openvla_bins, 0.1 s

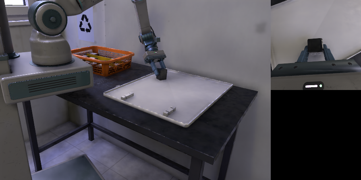R 132 -91 1121, 32 90 -30, -88 16 -45, 42. Base. Camera 379, 3 -92 -38

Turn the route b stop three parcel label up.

128 124 125 147 125 138 87 128 128 128
